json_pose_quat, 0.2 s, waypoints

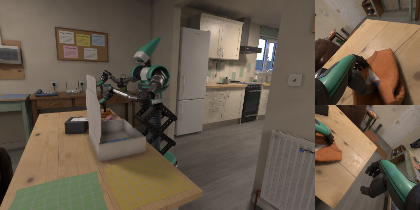R 484 -193 941, -1 0 -100, 98 17 -1, 42, tips 15 18 124, 21 75 125, 4 75 125, -13 75 122, -28 77 109. L 517 60 824, -1 0 -100, -98 18 1, 62, tips 15 -8 124, 21 -86 125, 4 -86 125, -13 -85 121, -27 -89 109. Base. Camera 751 1510 1205, -46 -86 -21, -88 46 3
{"right": {"position": [0.484, -0.193, 0.941], "rotation": [0.003, -0.643, -0.766, 0.003], "gripper": 0.042, "thumb": [0.015, 0.018, 0.124], "index": [0.021, 0.075, 0.125], "middle": [0.004, 0.075, 0.125], "ring": [-0.013, 0.075, 0.122], "little": [-0.028, 0.077, 0.109]}, "left": {"position": [0.517, 0.060, 0.824], "rotation": [0.003, 0.638, -0.770, -0.004], "gripper": 0.062, "thumb": [0.015, -0.008, 0.124], "index": [0.021, -0.086, 0.125], "middle": [0.004, -0.086, 0.125], "ring": [-0.013, -0.085, 0.121], "little": [-0.027, -0.089, 0.109]}, "base": [0.000, 0.000, 0.000]}

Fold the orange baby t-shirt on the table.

{"right": {"thumb": [0.015, 0.019, 0.124], "index": [0.021, 0.076, 0.125], "ring": [-0.013, 0.076, 0.122]}, "left": {"position": [0.535, 0.058, 0.824], "rotation": [0.001, 0.649, -0.761, -0.003], "index": [0.021, -0.085, 0.125], "ring": [-0.013, -0.086, 0.122]}}
